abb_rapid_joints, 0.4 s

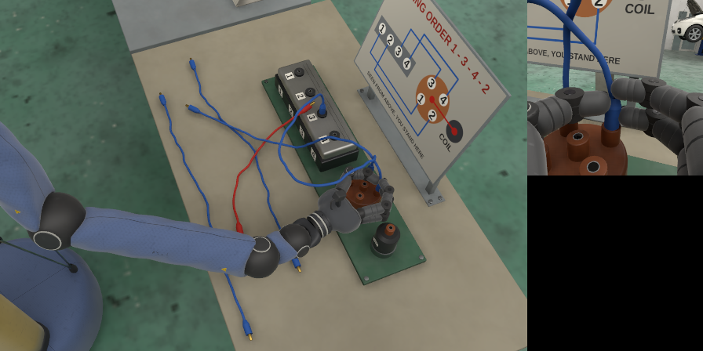R joints -18 20 92 64 -38 15 100, 80 -1173 141, 60 -80 0, -80 -60 0, 3, tips 0 -16 158, 15 5 159, -15 14 160. Torso joints 929. Base. Camera -581 -921 1251, 52 2 -85, 3 -100 -1
MoveAbsJ [-18.1,20.3,91.8,63.6,-37.8,15.3,100.4], vmax, fine, tool0;
g_MoveTo 2.9;
Set_thumb [0.0,-15.8,157.5];
Set_index [15.2,5.5,158.5];
Set_middle [-15.2,13.9,160.0];
Set_torso [929.1];
Set_base [0.0,0.0,0.0];

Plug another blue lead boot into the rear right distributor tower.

MoveAbsJ [-18.1,20.4,91.8,63.4,-37.8,15.7,100.3], vmax, fine, tool0;
g_MoveTo 23.0;
Set_thumb [0.0,-24.8,158.6];
Set_index [15.2,23.2,159.9];
Set_middle [-15.2,22.7,160.2];
Set_base [0.0,0.1,0.0];
